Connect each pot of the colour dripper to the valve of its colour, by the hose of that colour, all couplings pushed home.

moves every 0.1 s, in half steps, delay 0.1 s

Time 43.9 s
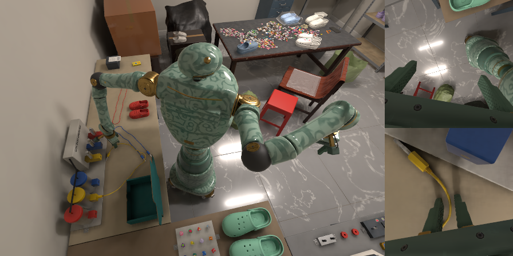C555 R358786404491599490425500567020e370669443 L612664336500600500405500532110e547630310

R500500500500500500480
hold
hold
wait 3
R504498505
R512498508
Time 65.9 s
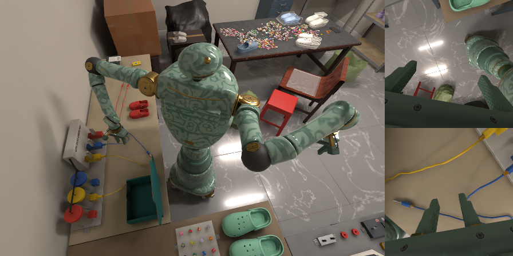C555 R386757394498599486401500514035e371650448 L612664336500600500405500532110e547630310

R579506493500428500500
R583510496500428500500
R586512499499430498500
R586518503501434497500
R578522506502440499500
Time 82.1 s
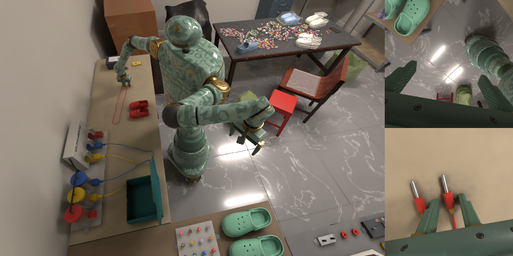C555 R349786562499599514600501499035e394676553 L549664342501600500434500575110e480630352

hold
hold
R506506500
hold
hold
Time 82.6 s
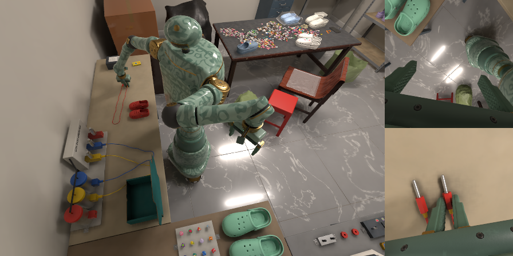C555 R348786562500599514600500499014e394676553 L549664342501600500434500575110e480630352

R506492500499498498500
R506476493499496498500
R503454475500490500500
R503446449500480500500
R505452418500468500500
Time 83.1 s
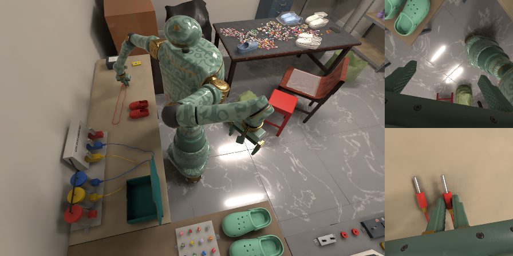C555 R349780558499599514600500505013e394668555 L549664342501600500434500575110e480630352

R505462392499458498500
R505472377499454498500
R506478372497454499500
R507482371498456501500
R507484370500456500500
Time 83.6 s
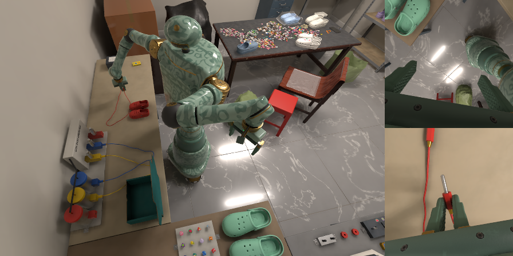C555 R350771528494599513590500544013e392667554 L549664342501600500434500575110e480630352

R507486370500456500500
R508488369497456499500
R509488371498454501500e478548451
R511486370500454500500
R511484370500454500500
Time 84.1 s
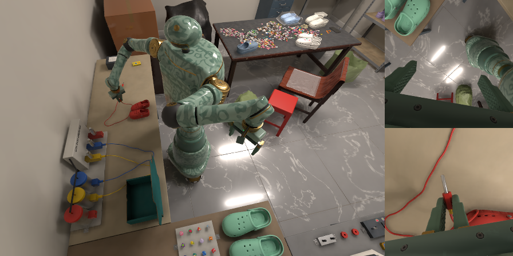C555 R352768493489599509564500577013e387681542 L549664342501600500434500575110e480630352

R511486370500454500500
R511486370498456501500
R511486370498456501500
R511488370500454500500
R511488370500454500500
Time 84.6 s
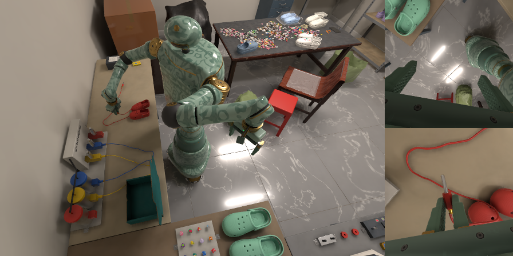C555 R355764457486599504527500596013e382693519 L549664342501600500434500575110e480630352

R509492371498454501500
R507498376498454501500
R501514393498460501500
R495528415498466501500
R492532449498480501500
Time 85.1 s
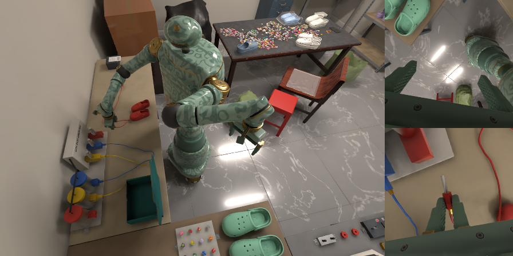C555 R356765425486599499487499599013e383699492 L549664342501600500434500575110e480630352

R493526477498490501500
R495516493
R498506501
hold
hold
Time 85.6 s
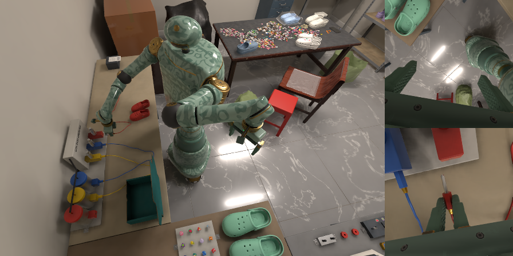C555 R355770420486599497480500598013e385700488 L549664342501600500434500575110e480630352

R496502506
R489506511
R483508516499502498500
R476510516
R475508513
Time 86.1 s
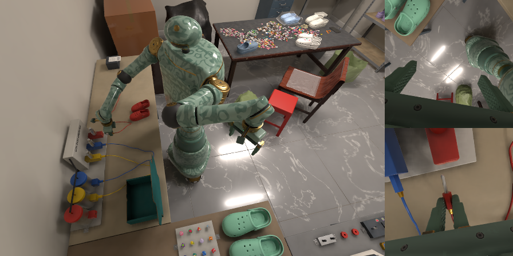C555 R352771423487599497480500598013e384700489 L549664342501600500434500575110e480630352

R476504505
R482500499
R488500498
R491500499
hold
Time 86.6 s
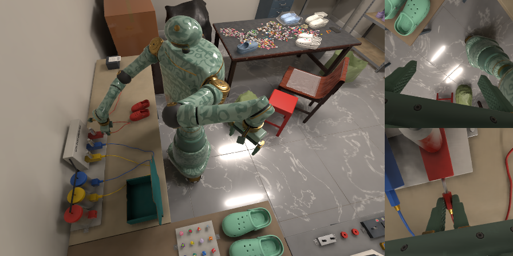C555 R347772423486599497480500598014e384699488 L549664342501600500434500575110e480630352

hold
hold
R490500498
R481500495
R475498493501502502500
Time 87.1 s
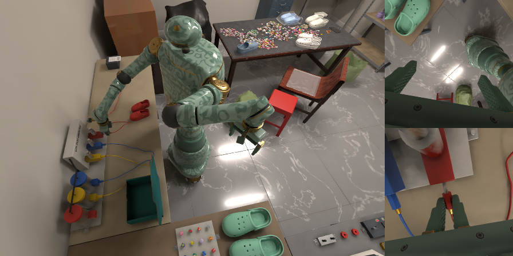C555 R346772423487599497480500598014e385699486 L550664342501600500434500575110e480630352

R469498493500500504500
R467496494
R465496493
R465498493
R469498493
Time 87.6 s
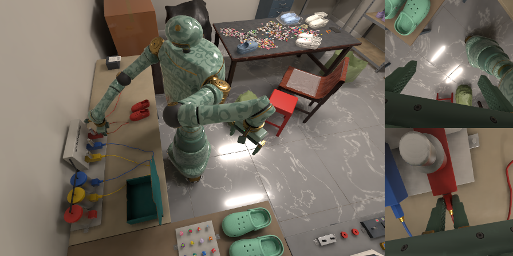C555 R341773422488599498480500598014e385698481 L550664342500600500434500575110e480630352

R472498494
R472498494
R472498494497502508500
hold
hold
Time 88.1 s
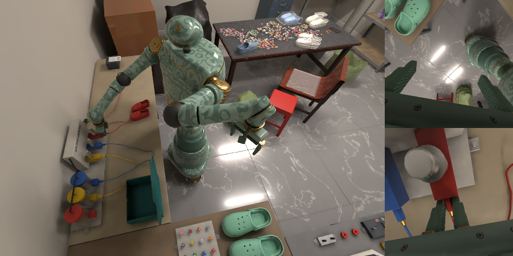C555 R341772422488599498481500598014e385697480 L550664342500600500434500575110e480630352

hold
R484498498498500505500
R493498499
R500498500499500503500
R504498500
R505500502
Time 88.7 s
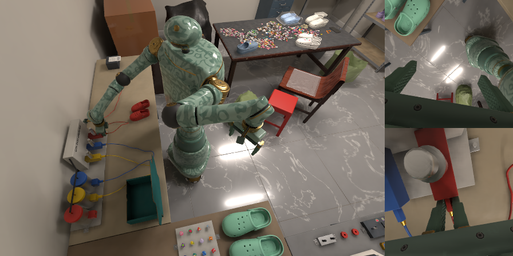C555 R340772422487599497481500598013e385698482 L549664342501600500434500575110e480630352

hold
hold
R503498501500500500511
R500498500500500500522
hold
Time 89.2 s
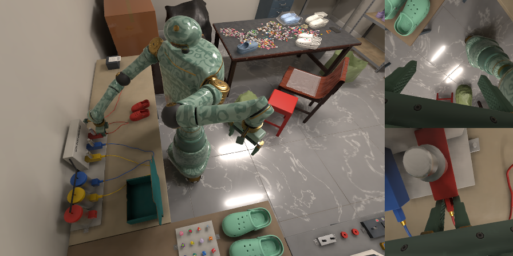C555 R341772422487599497481500598035e385698482 L549664342501600500434500575110e480630352

R500498500
R504488500
R509474505500502500500
R514458518500506500500e483486537
R518450534500512500500e479482554
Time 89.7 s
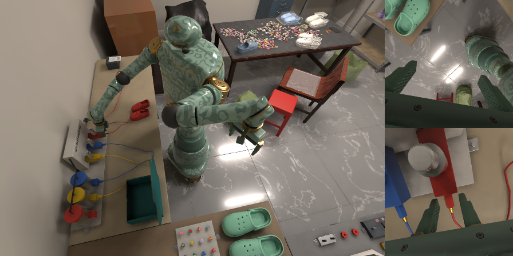C555 R342769423486599497482500598035e383697487 L549664342501600500434500575110e480630352

R513456564500526500500
R508468592502538499500
R502482614501546497500
R496494627499550498500
R495502634500550500500
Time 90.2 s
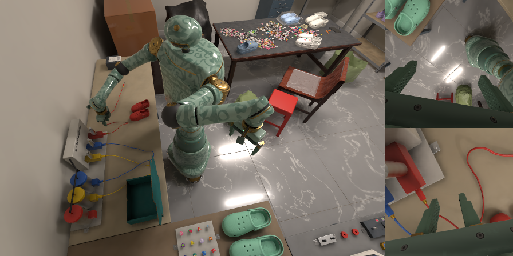C555 R344760444486599501512500599035e380692512 L549664342501600500434500575110e480630352

R496506636502550499500
R497508633501550497500
R494508632501550497500
R494510632502548499500
R494510632500548500500
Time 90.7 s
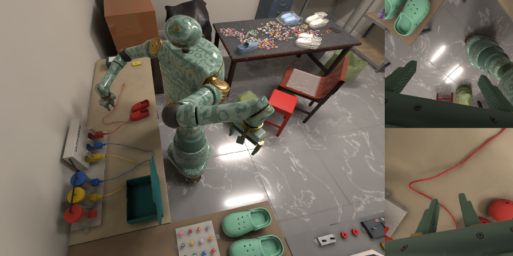C555 R343761480489599507555500583035e385683537 L549664342501600500434500575110e480630352

R496508632500548500500
R496506632502548499500
R496508632502548499500
R495508630500548500500
R495508630500548500500
